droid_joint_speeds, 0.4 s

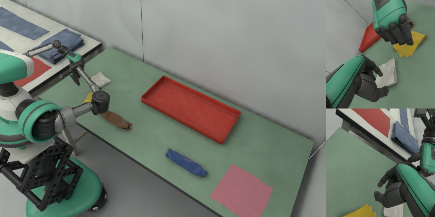R joints 82 15 -82 91 73 -61 -4, 462 127 111, 7 -9 -99, 22 97 -8, 3, tips 15 34 123, 16 61 124, 6 43 74, -10 41 65, -21 40 59. L joints 64 51 -56 77 111 -66 -69, 572 217 110, 12 -18 -98, -20 96 -20, 16, tips 15 -25 124, 15 -68 125, 6 -43 74, -10 -40 66, -21 -39 59. Torso joints 253. Base. Camera -218 -1026 1274, 55 36 -76, 58 -82 3

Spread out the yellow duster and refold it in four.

[-0.07, 0.24, -0.01, 0.37, -0.36, -0.03, 0.75, 0.92, -0.004, -0.027, 0.009, -0.005, 0.022, 0.009, 0.000, 0.001, 0.005, 0.000, -0.001, 0.005, -0.001, 0.000, 0.005, -0.13, 0.40, -0.07, 0.64, -0.35, 0.50, 0.98, 0.84, 0.000, 0.000, 0.000, 0.000, 0.000, 0.000, 0.000, 0.000, 0.000, 0.000, 0.000, 0.000, 0.000, 0.000, 0.000, 0.000, 0.000, 0.000, 0.000]
